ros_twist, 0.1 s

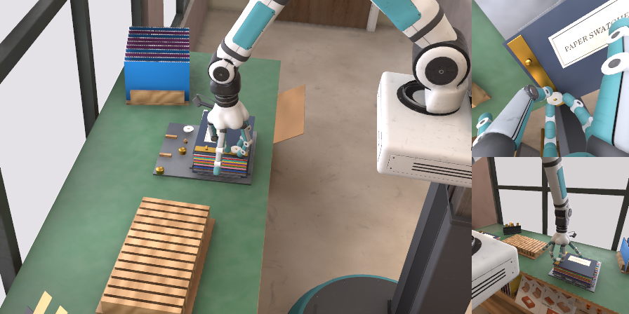R 519 -26 94, -11 -3 -99, -97 -21 12, 28, tips 0 -7 146, 112 -36 129, 18 24 148, -18 24 148, -112 -36 130. Base. Camera 323 1270 1076, 11 -78 -61, -98 -18 6

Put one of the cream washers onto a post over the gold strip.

twist: {linear: {x: 0.000, y: 0.000, z: 0.000}, angular: {x: 0.00, y: 0.00, z: 0.00}}
gripper: {position: 0.013}
thumb: {thumb_x: 0.000, thumb_y: 0.000, thumb_z: 0.000}
index: {index_x: 0.000, index_y: 0.000, index_z: 0.000}
middle: {middle_x: 0.032, middle_y: 0.037, middle_z: 0.006}
ring: {ring_x: -0.023, ring_y: 0.028, ring_z: -0.001}
little: {little_x: 0.000, little_y: 0.000, little_z: 0.000}
cmd_vel: {linear: {x: 0.000, y: 0.000}, angular: {z: 0.00}}
